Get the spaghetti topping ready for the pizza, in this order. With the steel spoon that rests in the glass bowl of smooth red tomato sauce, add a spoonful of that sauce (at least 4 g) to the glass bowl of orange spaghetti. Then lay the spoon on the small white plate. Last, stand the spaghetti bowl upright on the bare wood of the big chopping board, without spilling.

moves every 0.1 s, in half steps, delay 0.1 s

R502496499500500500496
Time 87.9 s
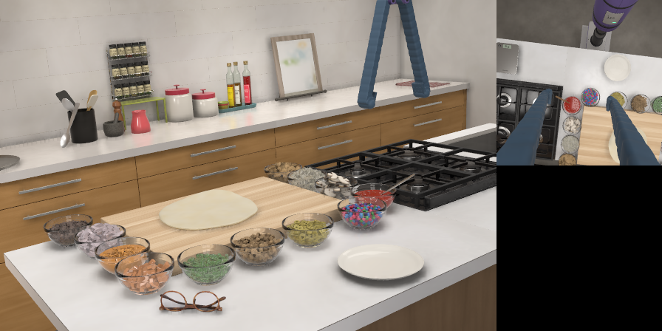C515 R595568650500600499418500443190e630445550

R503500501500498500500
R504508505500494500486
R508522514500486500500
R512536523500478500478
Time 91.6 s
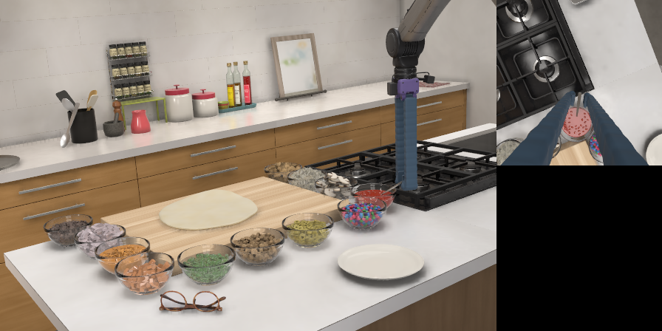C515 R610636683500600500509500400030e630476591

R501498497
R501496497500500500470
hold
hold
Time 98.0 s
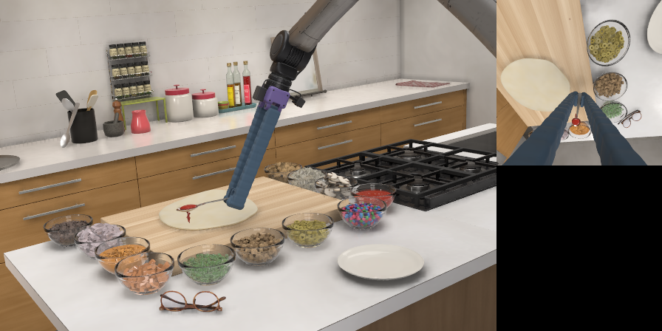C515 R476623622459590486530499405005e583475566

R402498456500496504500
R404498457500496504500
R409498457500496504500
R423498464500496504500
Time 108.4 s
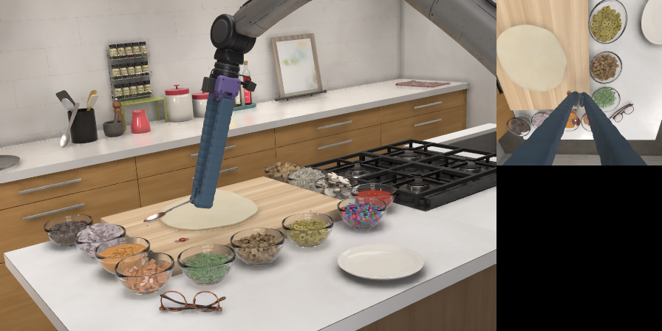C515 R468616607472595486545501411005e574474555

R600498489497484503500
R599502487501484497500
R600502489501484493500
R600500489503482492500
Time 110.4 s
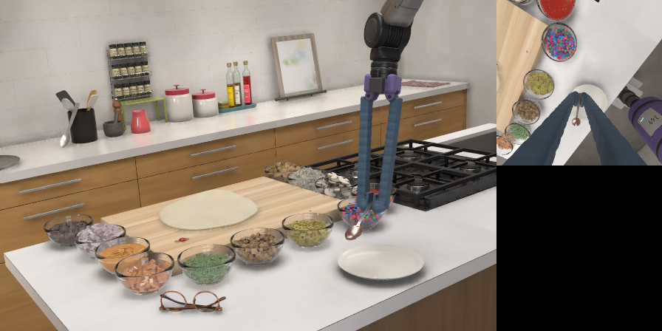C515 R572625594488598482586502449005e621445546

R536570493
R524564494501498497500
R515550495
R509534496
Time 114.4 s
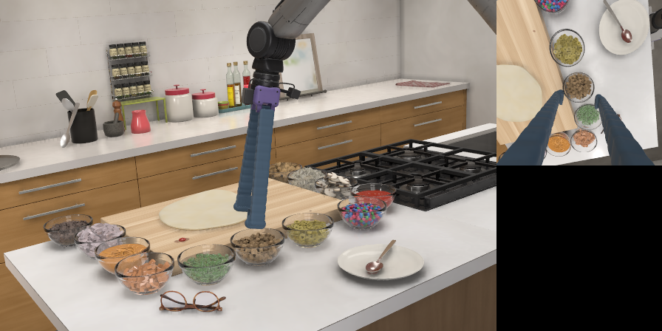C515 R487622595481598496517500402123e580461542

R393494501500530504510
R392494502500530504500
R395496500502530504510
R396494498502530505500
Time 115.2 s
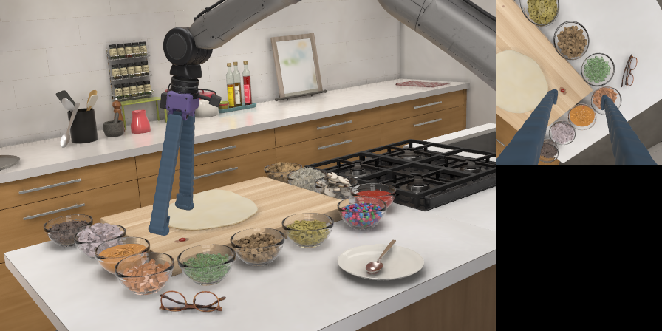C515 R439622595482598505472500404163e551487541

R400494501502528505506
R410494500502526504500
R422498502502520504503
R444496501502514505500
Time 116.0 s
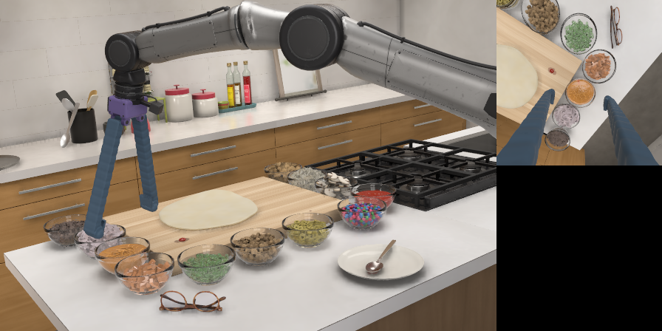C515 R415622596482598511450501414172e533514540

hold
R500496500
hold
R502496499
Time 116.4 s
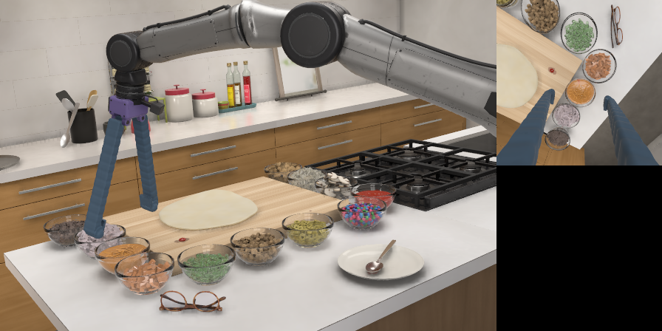C515 R415621596481598511450500413172e533513540

hold
hold
hold
hold
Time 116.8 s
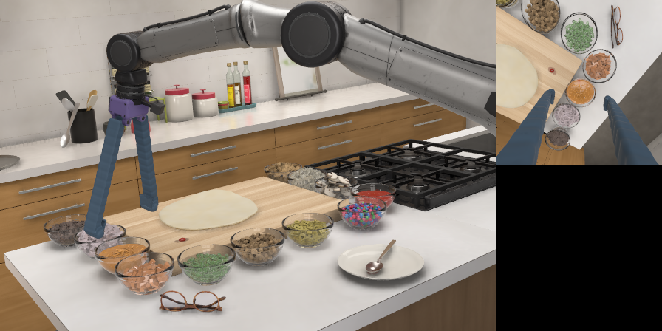C515 R415621596481598511450500413172e534513540

hold
hold
hold
hold
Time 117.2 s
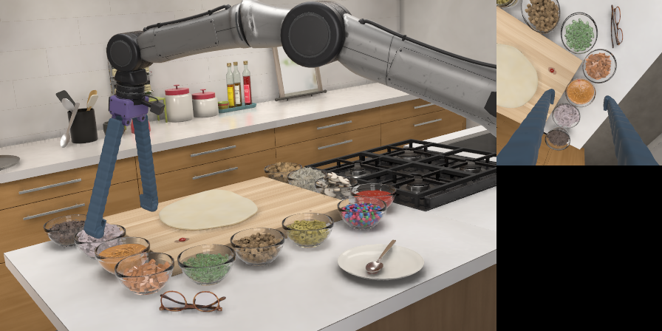C515 R415621596481598511450500413172e534513540

hold
hold
hold
hold
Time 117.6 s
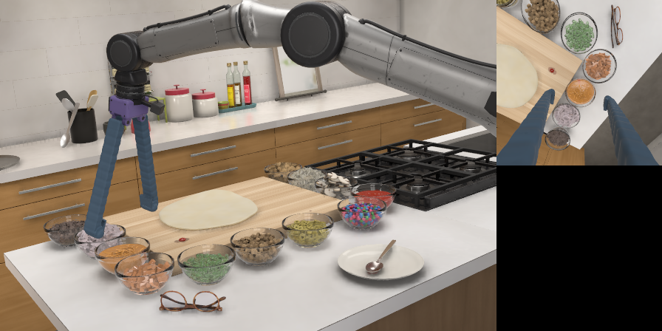C515 R415621596481598511450500413172e534513540

hold
hold
hold
hold
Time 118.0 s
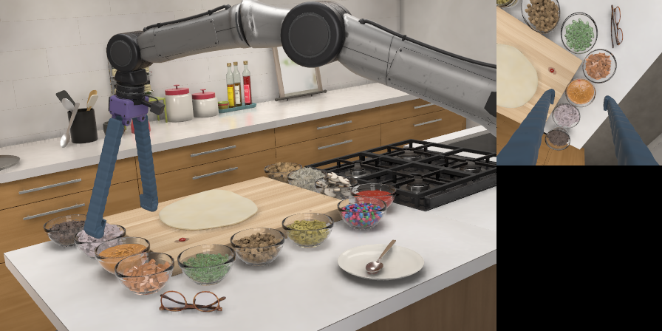C515 R415621596481598511450500413172e534513540

hold
hold
hold
hold
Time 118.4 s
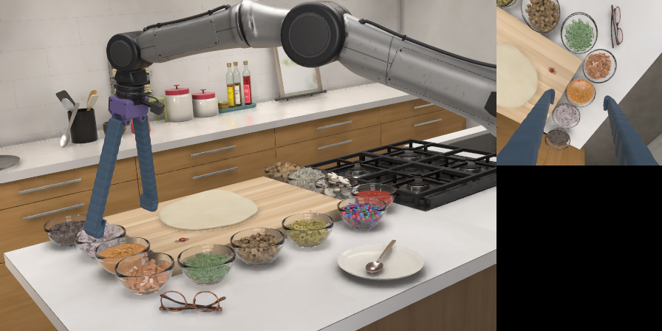C515 R415621596481598511450500413172e534513540

hold
hold
hold
hold
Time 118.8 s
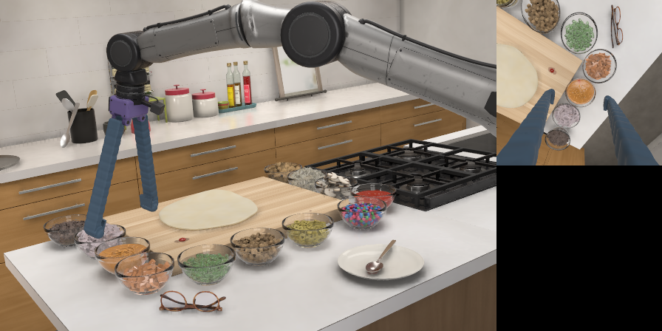C515 R415621596481598511450500413172e534513540

hold
hold
hold
hold
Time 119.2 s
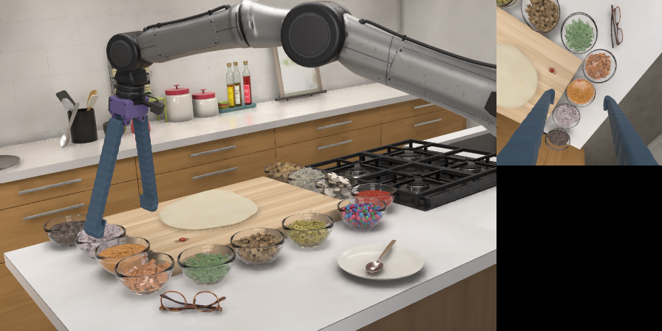C515 R415621596481598511450500413172e534513540

hold
hold
hold
hold
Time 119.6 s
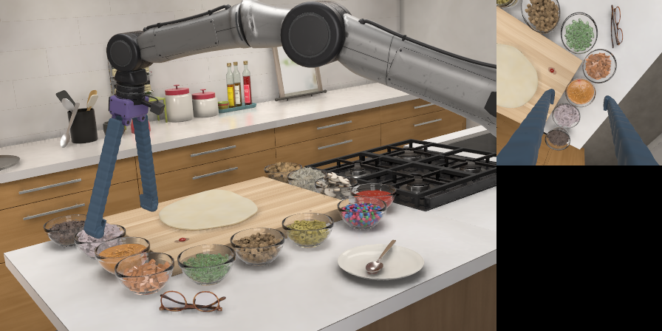C515 R415621596481598511450500413172e534513540

hold
hold
hold
hold
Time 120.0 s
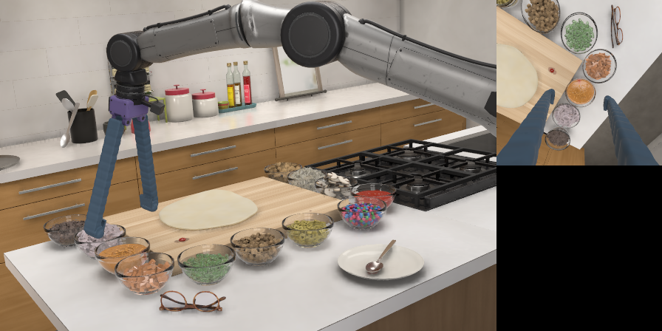C515 R415621596481598511450500413172e534513540

hold
hold
hold
hold
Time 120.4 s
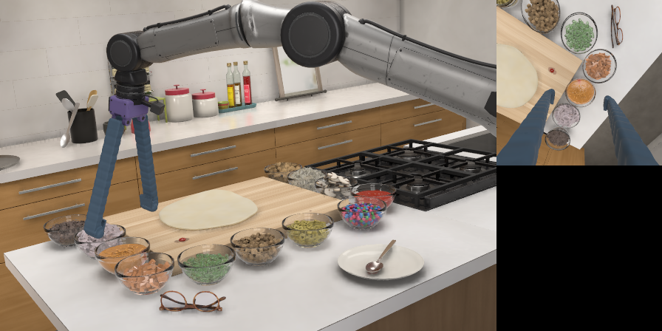C515 R415621596481598511450500413172e534513540

R499506498500500500497
R496520500500500500491
R492540501
R490554502498500501495
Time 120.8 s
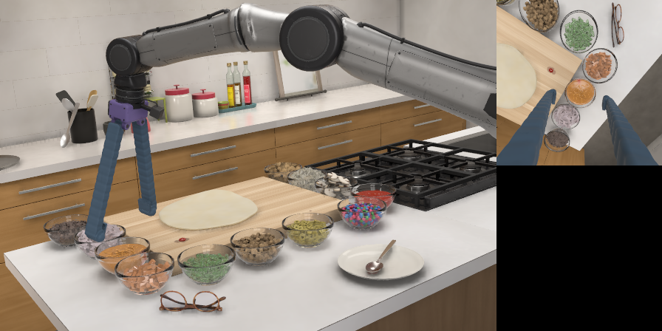C515 R414627596482598511450500413163e532517540

R490554502
R490546502501500502497
R492532501
R496522502
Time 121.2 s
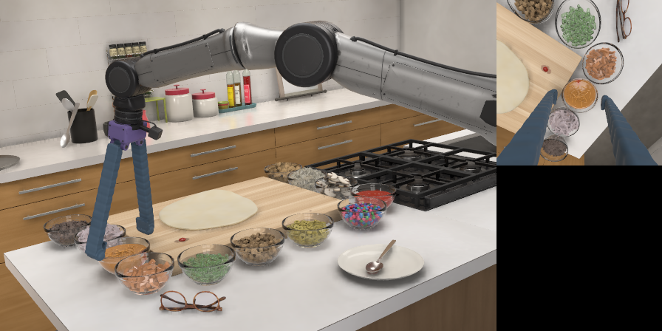C515 R411638597481598511450500413155e530523542

R498510501500500500500
R500500500
hold
hold
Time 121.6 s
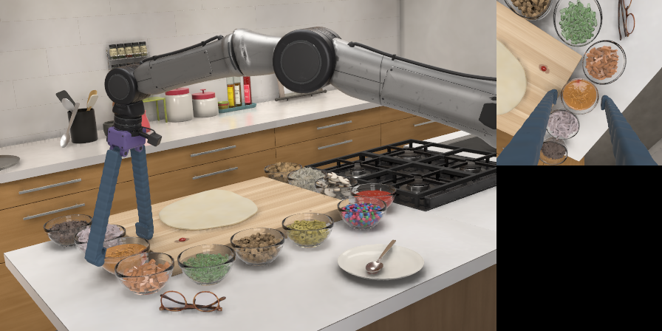C515 R411639597481598510450500413155e529525542

hold
hold
hold
hold
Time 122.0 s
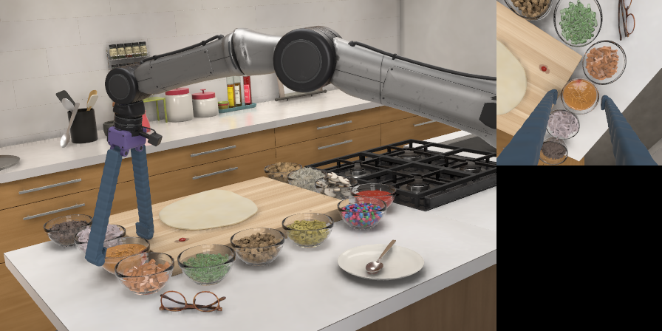C515 R411639597481598511450500413155e529525542

hold
hold
hold
R501498497
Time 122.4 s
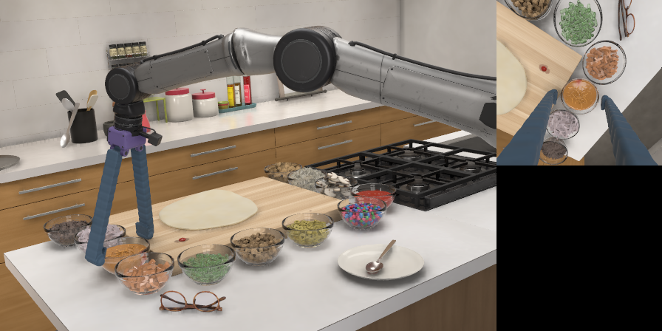C515 R411639597481598511450500413155e529525542

R501500497
R502500499
R502500499
R502502499
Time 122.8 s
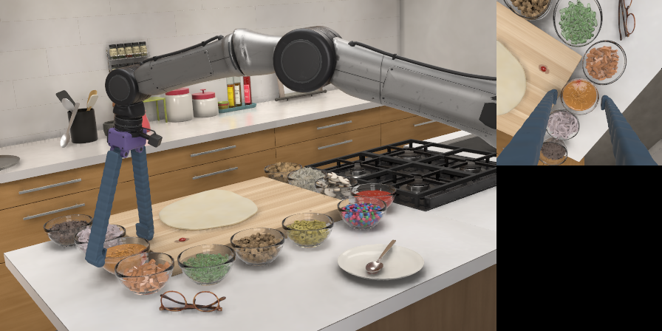C515 R411640597481598511450500413155e529525542

R499502498
R499502498
R502502499
R502502499
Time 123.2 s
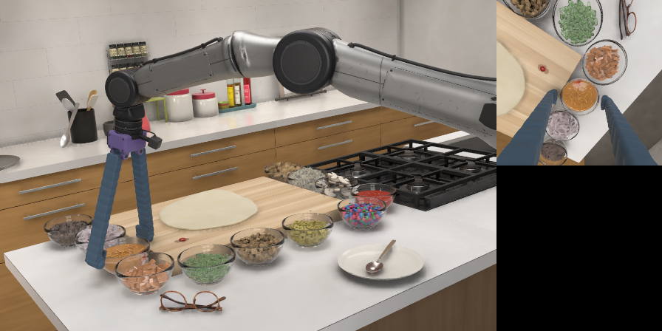C515 R411641597481598511450500413155e529525542

R502504499
R502496499
hold
hold
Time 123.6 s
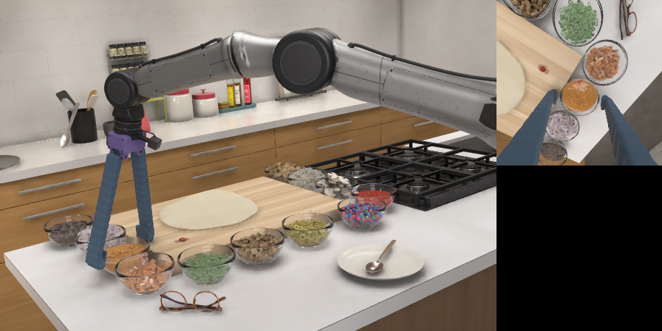C515 R411641597482598511450500413155e529525542

hold
hold
hold
hold
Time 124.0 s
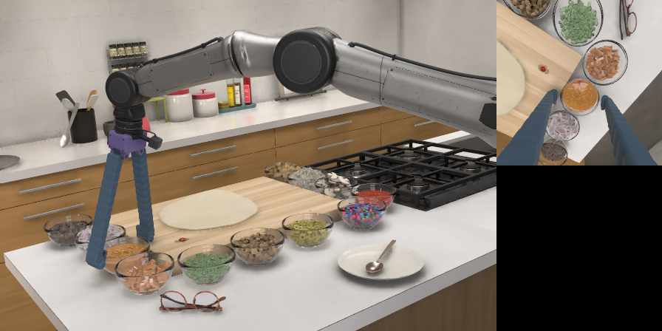C515 R411641597481598511450500413155e529525542

hold
R501494497501498502460
R501494497501498502460
R501496497500500500463
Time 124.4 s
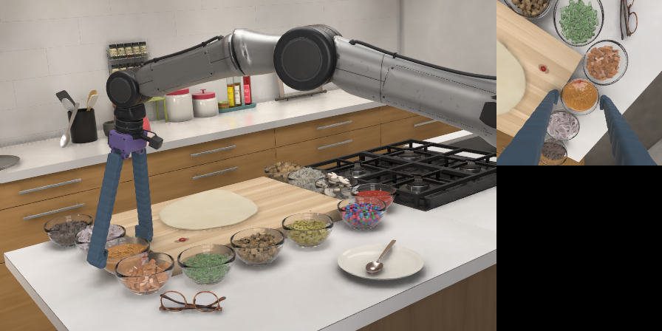C515 R411641597481597511451500413135e530523542

hold
hold
hold
hold
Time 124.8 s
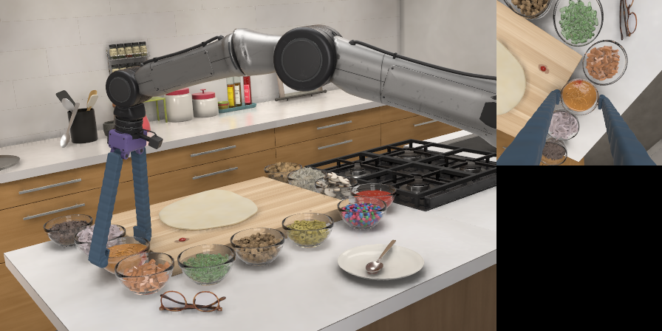C515 R411641597481598511450500413135e530524542

hold
hold
hold
hold
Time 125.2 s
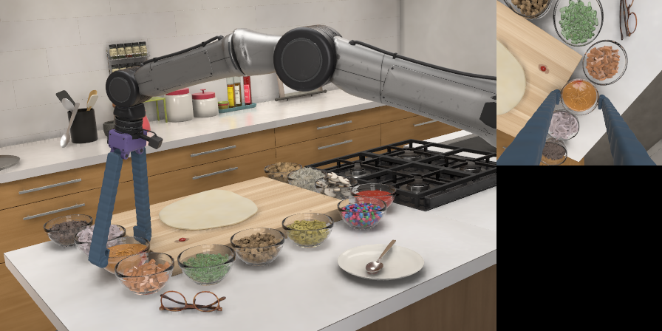C515 R411641597481598511450500413135e529524542

hold
hold
hold
hold
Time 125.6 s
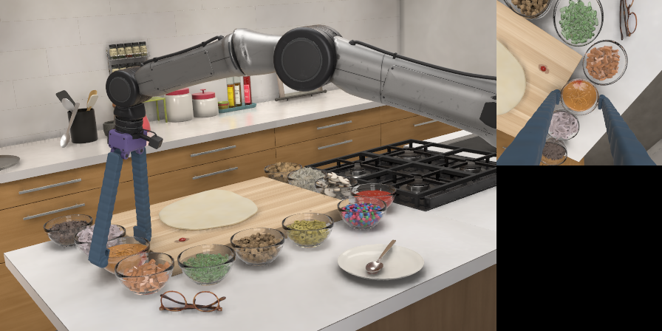C515 R411641597481598511450500413135e530524542

hold
hold
hold
hold
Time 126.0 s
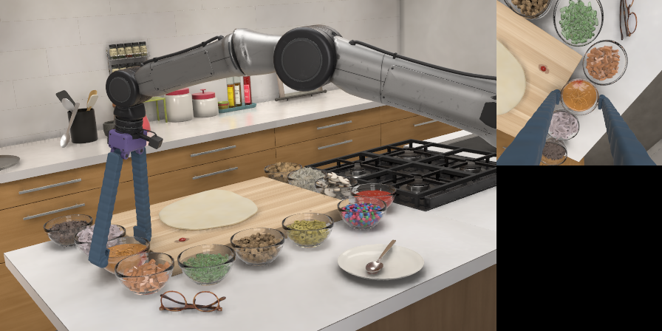C515 R411641597481598511450500413135e530524542

hold
hold
hold
hold
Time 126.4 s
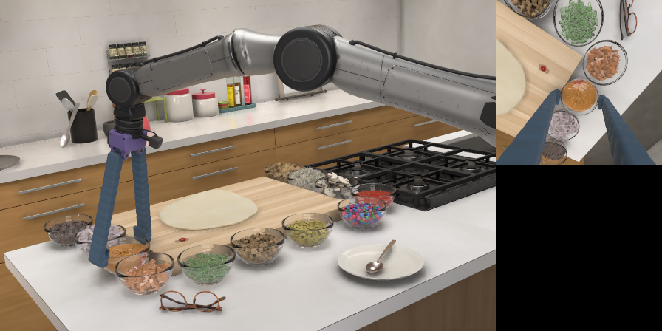C515 R411641597481598511450500413135e530524542

hold
hold
hold
hold
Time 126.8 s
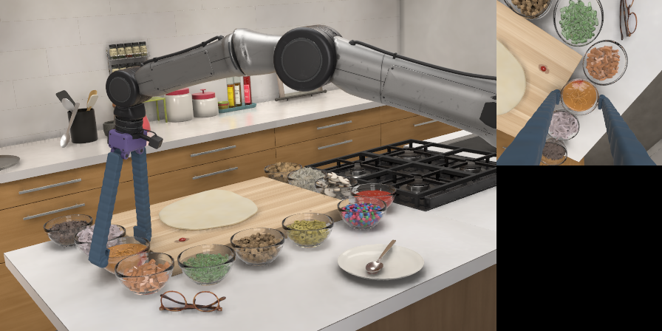C515 R411641597481598511450500413135e530524542

hold
hold
hold
hold
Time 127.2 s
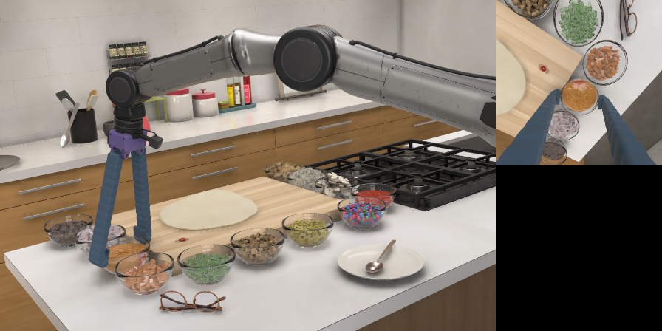C515 R411641597481598511450500413135e530524542

hold
hold
hold
hold
